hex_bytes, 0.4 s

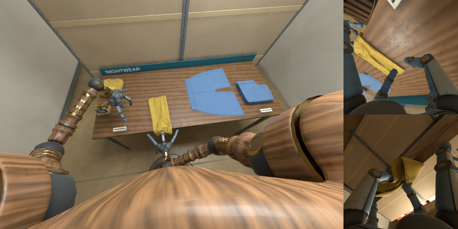R -79 978 313, -17 12 98, -2 -99 11, 22, tips 0 -23 173, 128 0 172, 0 19 172, -131 0 169. L -366 810 493, 33 94 5, -93 34 -15, 35, tips 0 27 179, 146 0 157, 0 -27 179, -145 0 158. Base. Camera 970, 0 89 45, 100 0 0

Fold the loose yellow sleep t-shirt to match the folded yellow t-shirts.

8048207A2823805800C2080069F83B83A8007D48006C47D47F68007F6800800800800800800D26800800800800800800800800800800800800800800800
